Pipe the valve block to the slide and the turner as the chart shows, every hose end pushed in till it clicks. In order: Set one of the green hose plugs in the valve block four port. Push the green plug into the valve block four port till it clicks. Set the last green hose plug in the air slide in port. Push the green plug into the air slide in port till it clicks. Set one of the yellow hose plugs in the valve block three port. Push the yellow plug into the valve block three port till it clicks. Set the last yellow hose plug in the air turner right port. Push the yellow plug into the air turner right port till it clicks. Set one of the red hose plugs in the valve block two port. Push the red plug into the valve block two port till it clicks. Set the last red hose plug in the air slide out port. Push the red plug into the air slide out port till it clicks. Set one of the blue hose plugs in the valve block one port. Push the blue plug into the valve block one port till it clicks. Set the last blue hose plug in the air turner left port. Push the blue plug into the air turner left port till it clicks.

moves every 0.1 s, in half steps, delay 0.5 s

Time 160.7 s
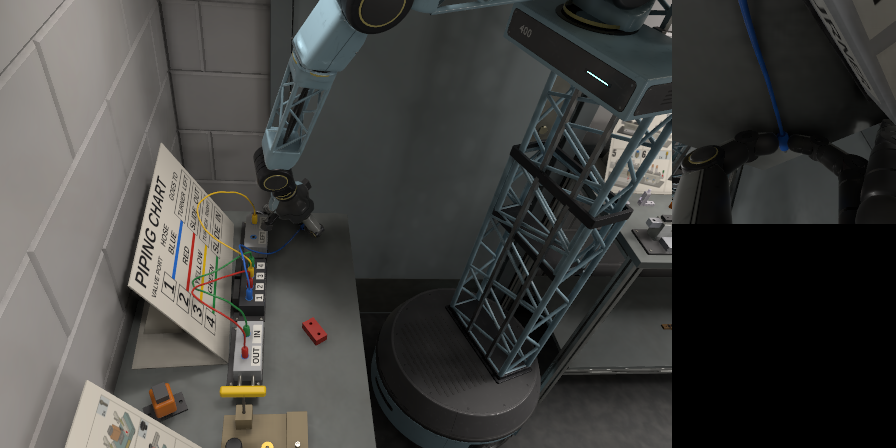C544 R500740494528591530428499570009t500482657i530624658m500514660r470624657e521569458

R502468498498500500500t500510495i500492506m500484491r500492505
R500450498495508507500i500492506r500492505
R500436498492518515500t500509496i500492505m500486492r500492505
R496434497490526525500t500507496i500492505m500488493r500492505
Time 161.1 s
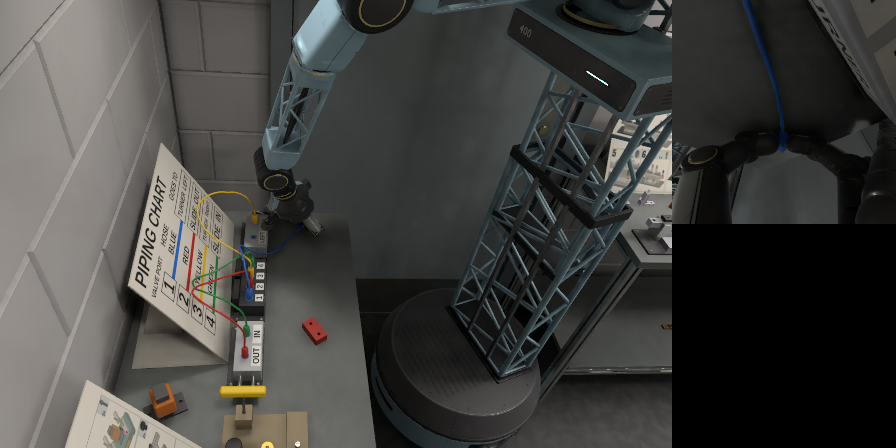C544 R500739494528591530429498570007t500482657i530620661m500512659r470615664e521569457

R495442495489532529500t500504498i500492505m500492496r500492504
R492450489489534533500i500492505r500496502
R488456484490532535500r500498501
R487462478492532535500t500505498i500497501r500497501
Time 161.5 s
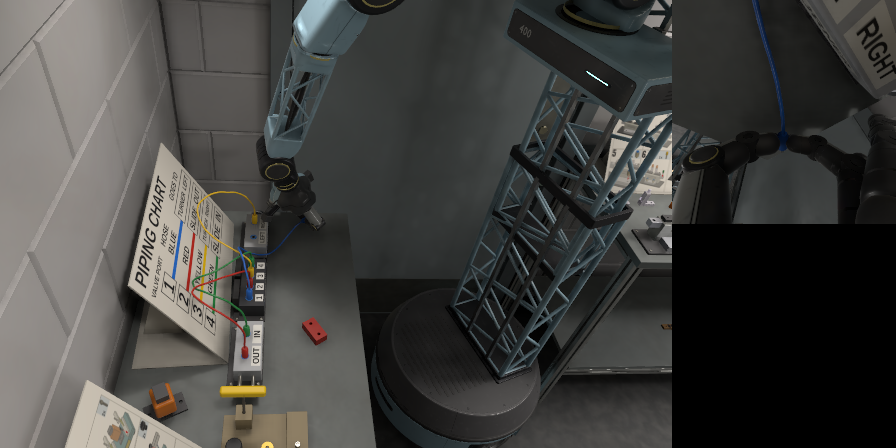C544 R500732494526593527431498573007t500483657i530611668m500513660r470606671e520562458

R484468473494530536500r500498501
R480474473496530538500i500499500
R480478473498528538500t500506497i500497501m500490495r500498500
R480480471500526538500t500507496i500496502m500488493r500498500
